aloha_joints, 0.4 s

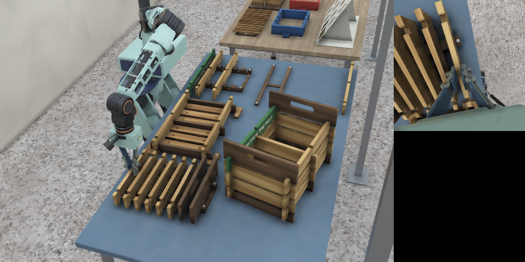R joints 49 68 -50 70 52 64 -13, 187 -605 853, -1 -1 -100, -100 -1 1, 11. Torso joints 372. Base. Camera 898 -1630 1944, -32 73 -61, 93 35 -7
[0.863, 1.185, -0.880, 1.218, 0.906, 1.117, -0.225, 0.08, 0.372, 0.000, 0.000, 0.000]

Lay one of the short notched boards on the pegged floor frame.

[0.839, 1.110, -0.916, 1.237, 0.868, 1.177, -0.231, 0.00, 0.372, 0.000, 0.000, 0.000]
